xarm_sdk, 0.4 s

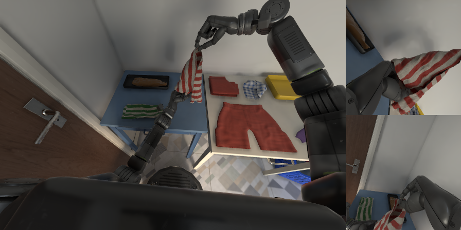R 561 -53 1142, -7 60 -80, 39 75 53, 0, tips 14 38 123, 17 52 124, 7 45 62, -11 43 55, -22 42 51. L 547 -39 906, 40 -88 24, -91 -42 0, 14, tips 15 -26 124, 15 -67 125, 6 -44 75, -10 -40 66, -22 -39 59. Base. Head 5 55. Camera 83 5 1373, 54 5 -84, 9 -100 0
right.set_servo_cartesian([561.1, -52.8, 1142.1, 146.4, -16.4, 163.5])
right.set_gripper_position(0)
right.move_thumb(13.9, 38.2, 123.4)
right.move_index(16.7, 52.3, 124.2)
right.move_middle(6.7, 45.1, 62.4)
right.move_ring(-10.5, 43.5, 55.2)
right.move_little(-22.1, 41.9, 50.7)
left.set_servo_cartesian([546.9, -39.0, 905.7, 0.6, -76.3, 113.9])
left.set_gripper_position(126)
left.move_thumb(14.8, -26.0, 124.5)
left.move_index(15.4, -66.8, 125.5)
left.move_middle(6.2, -43.5, 74.6)
left.move_ring(-9.9, -40.3, 66.0)
left.move_little(-21.6, -39.4, 59.4)
base.move(0.0, 0.0, 0.0)
head.move(5.0, 54.9)

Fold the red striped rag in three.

right.set_servo_cartesian([561.3, -52.7, 1142.1, 146.4, -16.4, 163.5])
right.move_thumb(16.6, 52.9, 117.8)
right.move_index(18.6, 39.8, 118.9)
right.move_middle(6.0, 45.1, 62.1)
right.move_ring(-10.7, 43.7, 55.0)
right.move_little(-22.2, 41.6, 51.2)
left.set_servo_cartesian([546.9, -38.6, 915.7, 0.6, -76.3, 114.0])
left.move_thumb(14.9, -25.8, 124.5)
left.move_index(15.2, -67.1, 125.5)
left.move_middle(6.2, -43.5, 74.7)
left.move_ring(-9.9, -40.3, 66.1)
left.move_little(-21.3, -39.4, 59.5)
